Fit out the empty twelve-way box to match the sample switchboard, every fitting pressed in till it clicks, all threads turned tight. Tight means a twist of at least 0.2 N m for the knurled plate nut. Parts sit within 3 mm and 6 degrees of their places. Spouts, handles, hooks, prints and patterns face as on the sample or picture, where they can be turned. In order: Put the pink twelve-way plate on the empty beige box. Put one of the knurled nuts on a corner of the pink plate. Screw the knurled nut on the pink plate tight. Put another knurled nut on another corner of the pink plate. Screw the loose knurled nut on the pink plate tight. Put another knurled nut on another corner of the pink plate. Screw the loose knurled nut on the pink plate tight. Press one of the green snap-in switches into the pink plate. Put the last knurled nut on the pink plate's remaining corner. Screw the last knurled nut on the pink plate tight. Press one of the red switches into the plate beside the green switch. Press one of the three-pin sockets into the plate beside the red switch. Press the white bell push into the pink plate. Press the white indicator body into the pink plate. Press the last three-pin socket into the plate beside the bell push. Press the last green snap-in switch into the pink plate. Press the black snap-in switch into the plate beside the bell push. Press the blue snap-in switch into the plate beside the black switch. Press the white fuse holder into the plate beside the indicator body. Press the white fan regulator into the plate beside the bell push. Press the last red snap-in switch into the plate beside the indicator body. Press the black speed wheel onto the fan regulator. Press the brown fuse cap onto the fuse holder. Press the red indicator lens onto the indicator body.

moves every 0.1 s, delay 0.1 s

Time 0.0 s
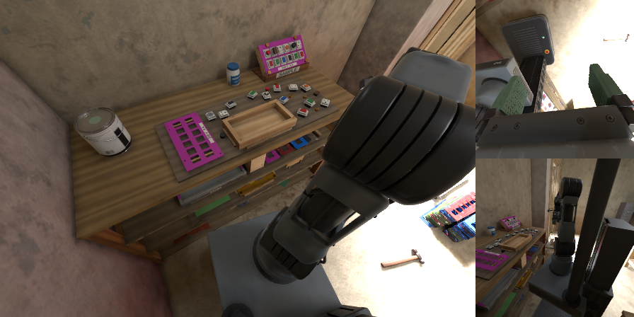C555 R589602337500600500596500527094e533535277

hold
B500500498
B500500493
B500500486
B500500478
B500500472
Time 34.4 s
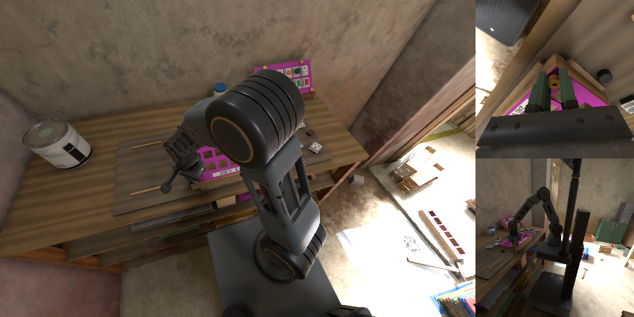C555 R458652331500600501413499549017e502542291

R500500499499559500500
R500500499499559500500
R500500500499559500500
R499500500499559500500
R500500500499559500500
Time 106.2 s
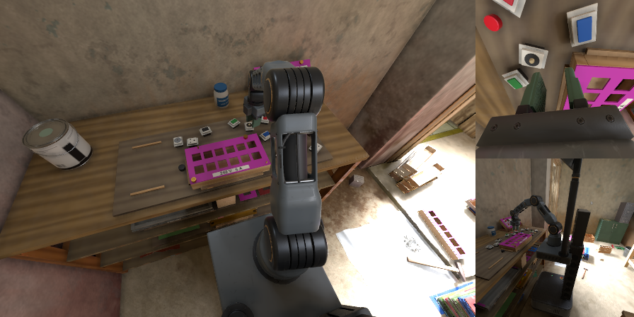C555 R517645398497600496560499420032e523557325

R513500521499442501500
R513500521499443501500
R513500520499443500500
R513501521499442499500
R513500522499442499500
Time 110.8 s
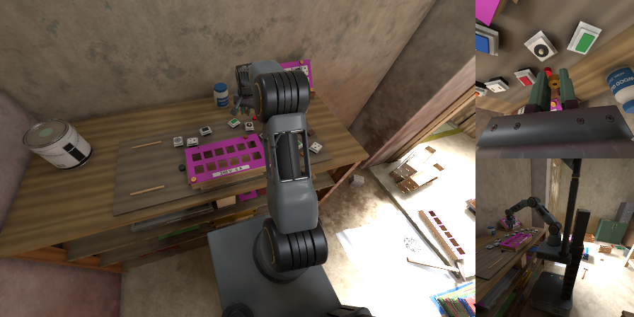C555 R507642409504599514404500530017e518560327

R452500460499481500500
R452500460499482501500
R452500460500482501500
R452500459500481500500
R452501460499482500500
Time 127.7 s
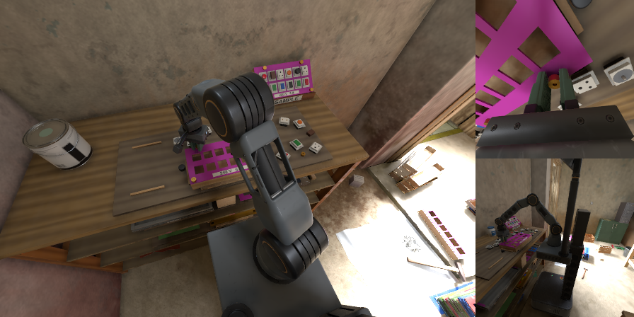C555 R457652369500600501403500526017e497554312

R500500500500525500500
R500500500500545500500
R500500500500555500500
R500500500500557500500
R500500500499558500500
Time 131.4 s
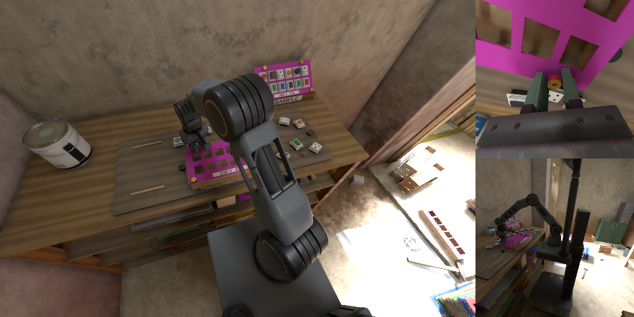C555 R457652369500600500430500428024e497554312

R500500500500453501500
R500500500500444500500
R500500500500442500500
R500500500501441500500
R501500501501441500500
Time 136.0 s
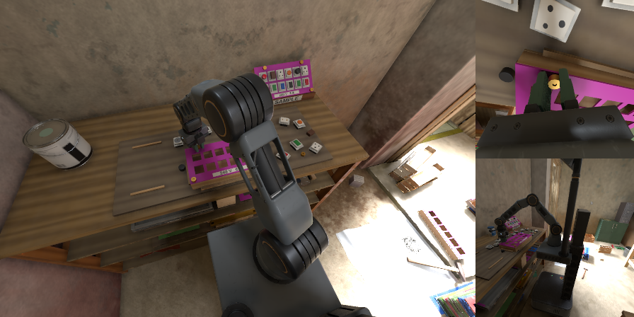C555 R457652369501600500582499557017e497554312

R500500501499559500500
R500500501499559500500
R500500501500559500500
R500500501500559501500
R500500501499558501500
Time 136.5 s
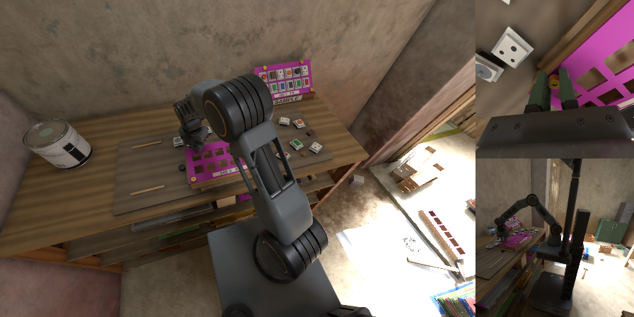C555 R457652369501600500588499452017e497554312

R500500501499558501500
R500500501500559501500
R500500501500559501500
R500500501500559501500
R500500501500558501500
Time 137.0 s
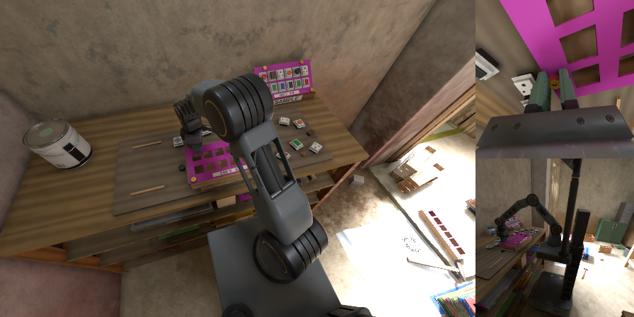C555 R457652369500600500497500400017e497554312

R500500501500554500500
R500500501500534501500
R500500500500512501500
hold
hold
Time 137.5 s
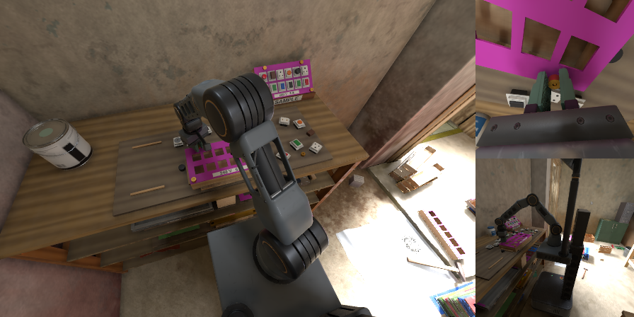C555 R457652369500600500430500429017e497554312

R500500500500500501510
R500500500500500501507
hold
hold
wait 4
R500499501500496500500
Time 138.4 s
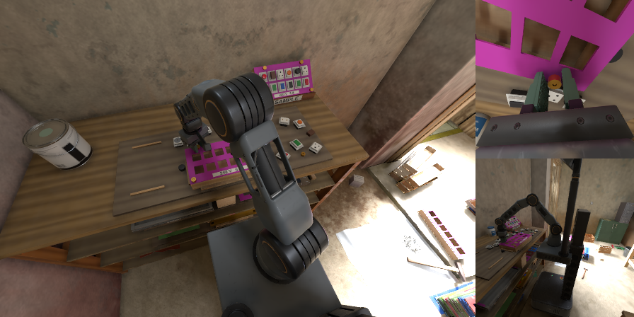C555 R457652369499600500430500429024e497554312

R500499501500476500500
R500500500500454500500
R500501500500444500500
R500500500500442500500
R500500500500443500500
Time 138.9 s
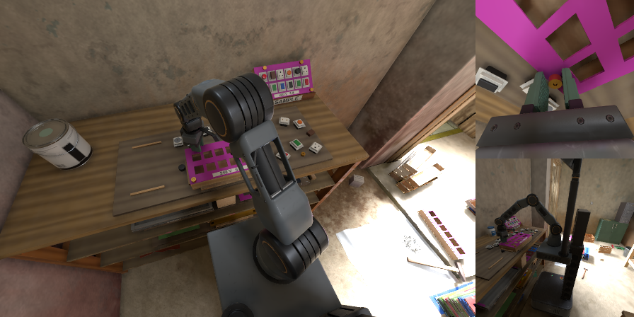C555 R457652369500600500491500400024e497554312

R500500500500442501500
R500500500500442501500
R501500500501442500500
R501500500501442500500
R500500500500442500500
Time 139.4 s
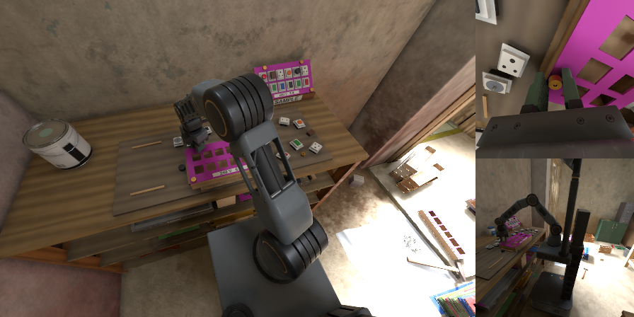C555 R457652369500600500584500446024e497554312

R500500500500443500500
R500500500500442500500
R500499500500442500500
R500500500500443500500
R500500500500443500500
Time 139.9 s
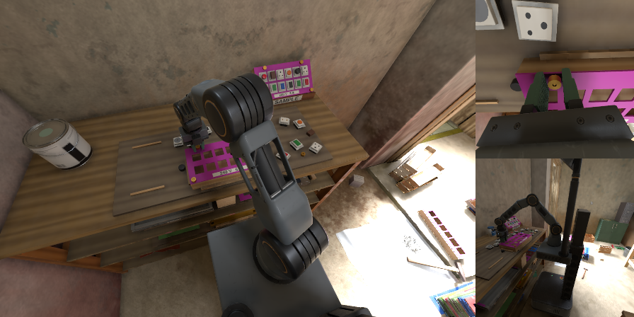C555 R457652369501600500587500550024e497554312

R500500500500442500500
R500500500500442500500
R500500500500443501500
R500500500500442501500
R500500500501442500500
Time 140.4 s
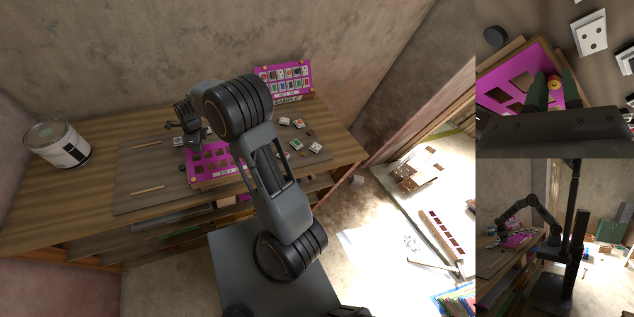C555 R457652369500600500496500600024e497554312

R500500500501442500500
R500500500500442500500
R500500500500443500500
R500500500500447500476
R500500500500466500500
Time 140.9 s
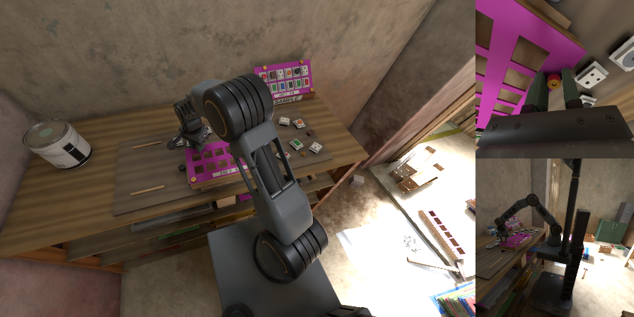C555 R457652369500600500410500544024e497554312

hold
hold
hold
hold
R500500500500504501500
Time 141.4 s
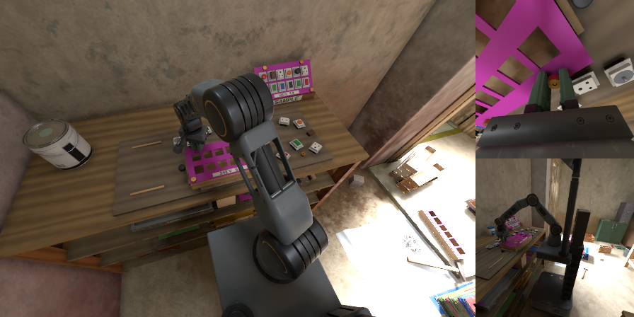C555 R457652369500600500403500525017e497554312

R500500500500524500500
R500500500500546500500
R500500500500556500500
R500500500500557500500
R499500500500557500500
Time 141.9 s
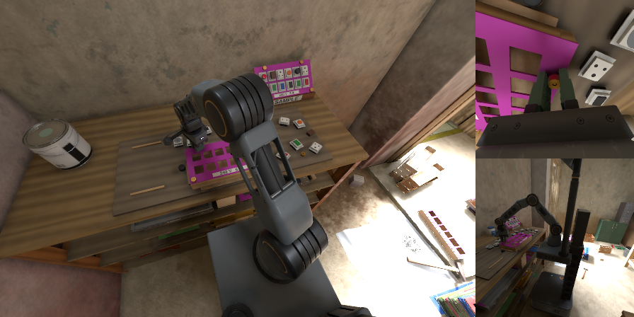C555 R458652369500600500441500580017e497554312

R499500500500558500500
R499500500500558500500
R499500501500557500500
R499500501500558500500
R499500501499558500500
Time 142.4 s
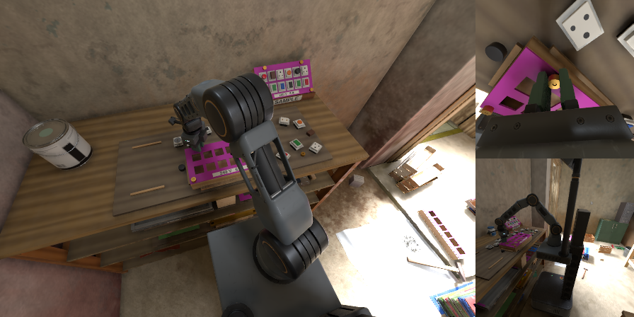C555 R457652369500600500544499590017e497554312

R499500501499557500500
R499500501499558500500
R500500501500558500500
R500500501500557500500
R500500501499558500500
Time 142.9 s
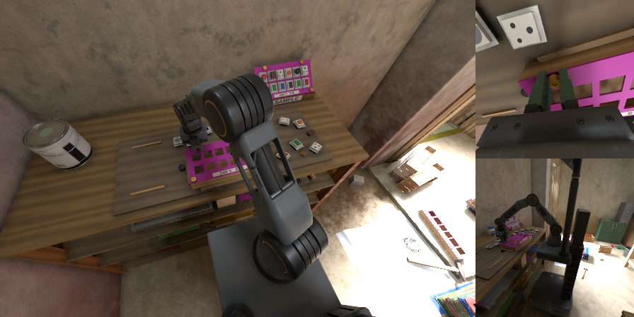C555 R457652369500600500600499503017e497554312

R500500501499558500500
R500500501499558500500
R500500501499558501500
R500500501499558501500
R500500501499557501500
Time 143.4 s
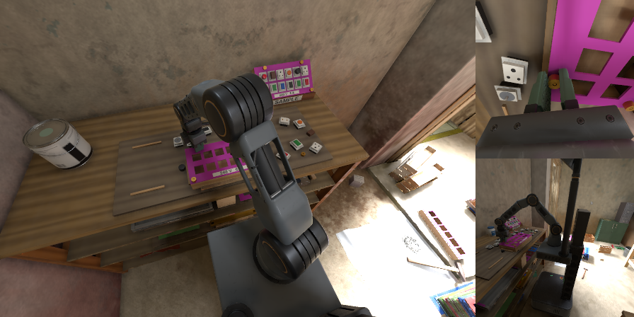C555 R457652369500600500548500412017e497554312

R500500501499558501500
R500500501499558501500
R500500501500558501500
R500500500500554501500
R500500500500534501500
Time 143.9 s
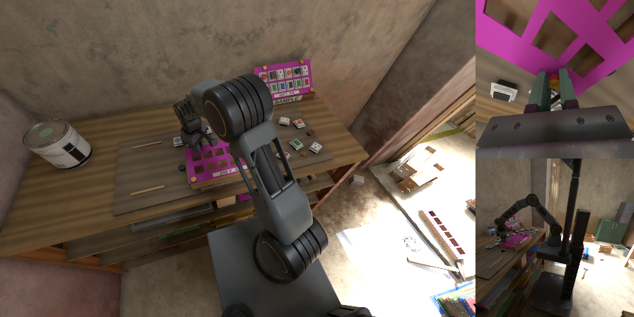C555 R457652369500600500445500416017e497554312

hold
hold
R500500500500500501500
R500500500500500501510
R500500500500500501507
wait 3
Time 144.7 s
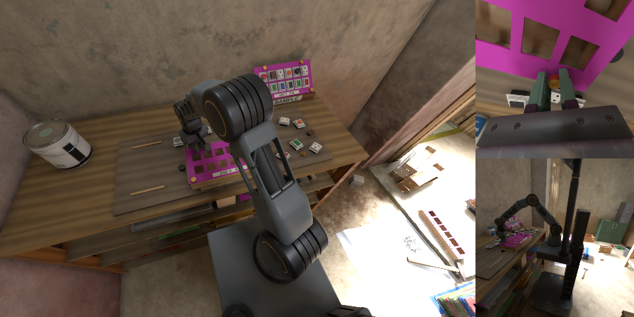C555 R457652369500600500430500429020e497554312

hold
R501499500500496500500
R501499500500477500500
R500500500500456500500
R500501501500447500500
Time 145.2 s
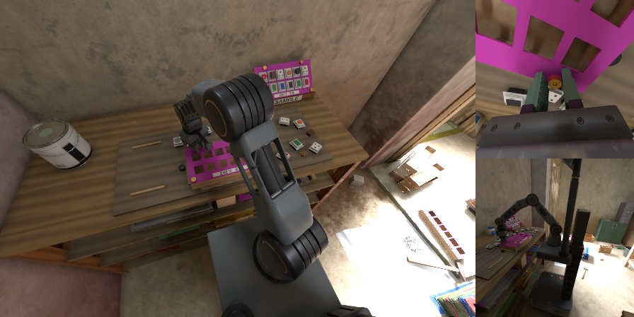C555 R457652369500600500441500419024e497554312

R500500500500445500500
R500500500500445500500
R500500500500444501500
R500500500500445501500
R500500500500445500500
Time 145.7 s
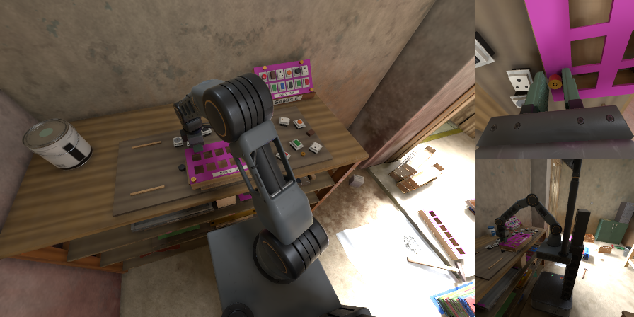C555 R457652369500600499539500408024e497554313

R500500500500444500500
R500500500500444500500
R500500500501445500500
R500500500501445500500
R500500500500445500500
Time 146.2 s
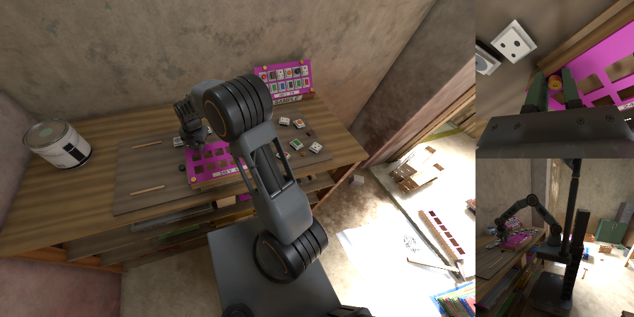C555 R457652369500600500599499487024e496555313

R500499500500445500500
R500500500500445500500
R500500500500445500500
R500500500500445500500
R500500500500444500500
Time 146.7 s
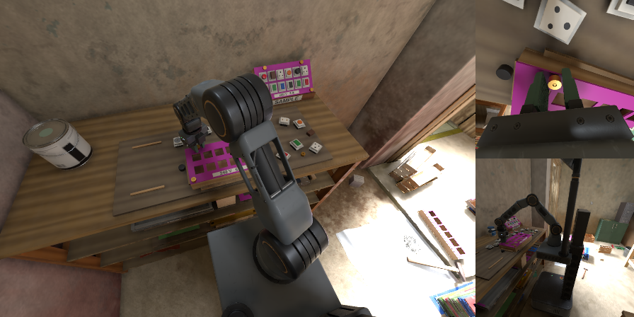C555 R457652369501600500561499579024e496554312

R500500500500444500500
R500500500500449500476
R500500500500468500500
hold
R500500500500498500500
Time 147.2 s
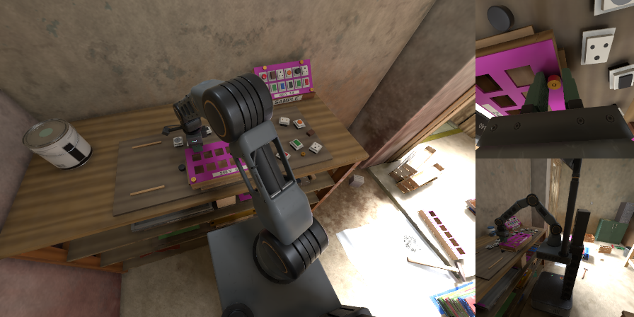C555 R457652369501600500476500597021e496554312

hold
hold
R500500501500505500500
R500500501500525500500
R500500501500546500500
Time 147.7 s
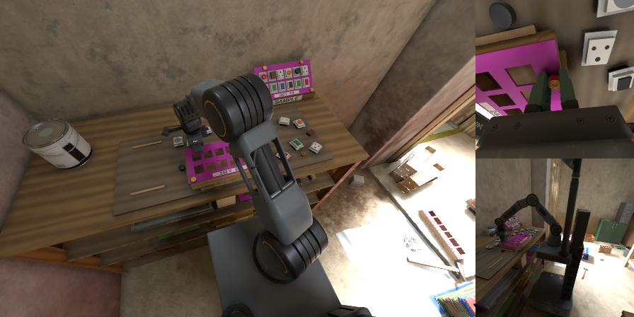C555 R457652369501600500476500597017e496554312

R500500501500556500500
R500500501500559500500
R500500500500559500500
R500500500500558500500
R500500500500558500500
